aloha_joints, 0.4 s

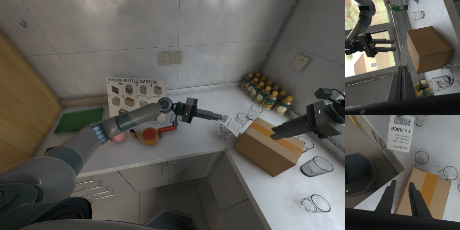R joints 52 70 -38 120 96 -86 -22, 514 -339 276, 16 39 -91, 92 -39 0, 32. L joints 48 29 -60 104 109 -34 -145, 566 -115 267, 3 -99 -13, 5 13 -99, 0. Torso joints 770. Base. Head 12 46. Camera 136 15 696, 68 14 -72, 21 -98 0
[0.843, 0.497, -1.040, 1.819, 1.904, -0.598, -2.524, 0.00, 0.905, 1.224, -0.664, 2.100, 1.682, -1.507, -0.383, 0.25, 0.770, 0.000, 0.000, 0.000, 0.208, 0.803]

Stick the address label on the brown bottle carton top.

[0.842, 0.500, -1.041, 1.823, 1.901, -0.595, -2.521, 0.00, 0.903, 1.226, -0.663, 2.102, 1.684, -1.504, -0.383, 0.25, 0.770, 0.052, -0.013, -0.191, 0.207, 0.803]
